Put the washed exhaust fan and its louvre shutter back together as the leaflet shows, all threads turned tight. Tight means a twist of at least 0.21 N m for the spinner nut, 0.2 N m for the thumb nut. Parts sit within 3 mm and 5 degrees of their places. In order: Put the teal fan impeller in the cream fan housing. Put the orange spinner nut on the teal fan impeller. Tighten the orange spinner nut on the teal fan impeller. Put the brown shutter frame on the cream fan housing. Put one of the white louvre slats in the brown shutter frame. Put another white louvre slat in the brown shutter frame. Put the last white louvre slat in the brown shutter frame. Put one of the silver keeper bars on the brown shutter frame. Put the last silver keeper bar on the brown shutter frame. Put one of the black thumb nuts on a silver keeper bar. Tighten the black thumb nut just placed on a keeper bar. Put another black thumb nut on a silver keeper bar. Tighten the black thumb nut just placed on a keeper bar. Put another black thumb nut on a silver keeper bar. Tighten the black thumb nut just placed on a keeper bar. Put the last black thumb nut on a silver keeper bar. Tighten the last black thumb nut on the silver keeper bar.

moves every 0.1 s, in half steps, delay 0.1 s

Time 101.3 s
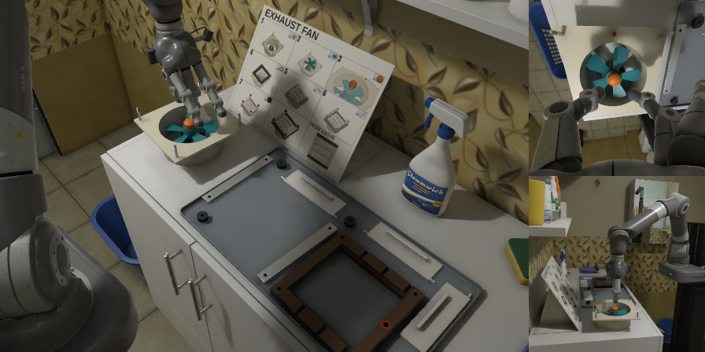C545 R448663483505600492558491419039t500468675i530625657m500530678r470625657e408555405

Rt500452504i500474518m500548503r500475517
Rt500448498i500472517m500549498r500473517
Rt500464495i500478512m500533496r500478512
Ri500488505m500519495
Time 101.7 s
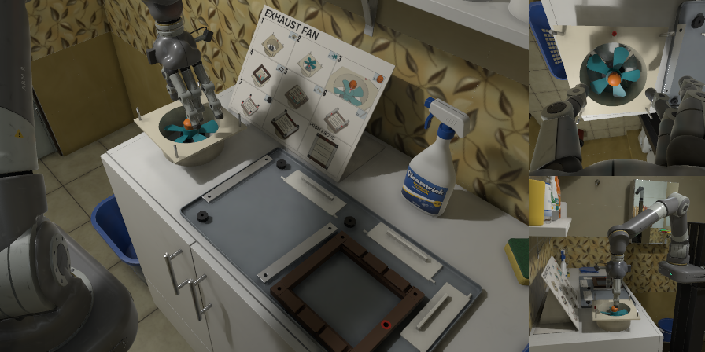C545 R448664483505600492558491419133t500421681i530598675m500578682r470599674e408555405

Rt500489496
hold
R502498499t500501498i500496500m500497499r500495500
R508488491503504497500t500512499i500488500m500488500r500488500
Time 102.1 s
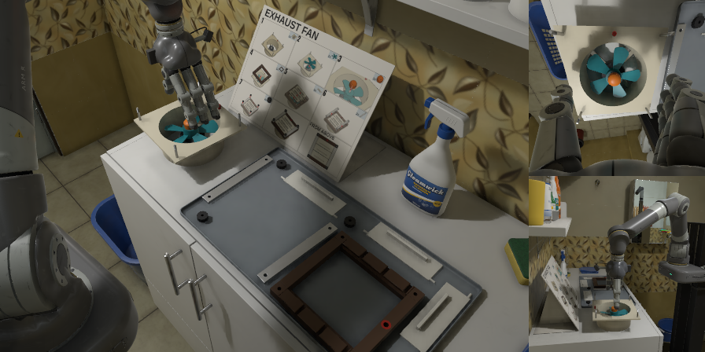C545 R448664483505600492558491419152t500407676i530590678m500590678r470591678e408555405

R516480482507508497500i500488500m500488500
R529480469513510497500t500509499i500489500m500488500r500490499
R540488460516514497500t500508499i500489499m500489499r500490499
R545494454517518496500t500507500i500489500m500489500r500489500
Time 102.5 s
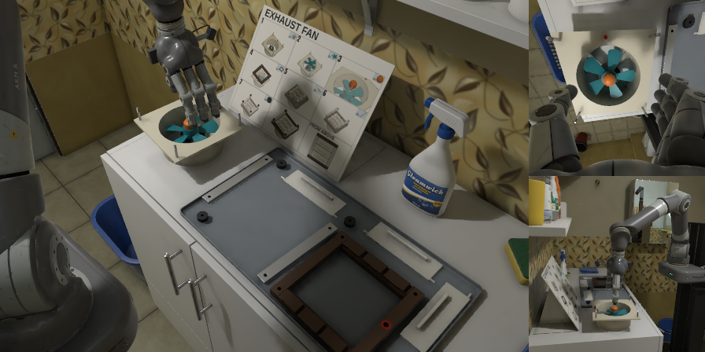C545 R453660478507600499553495415132t500420676i530576678m500575678r470577678e409547398

R546498452517518496500t500507500i500489500m500488500r500488500
R548500451517518496500t500507500i500488500m500487500r500488500
R551500448517520496500t500508500i500488500m500488500r500488500
R551502446517522496500t500508500i500488500m500488500r500488500
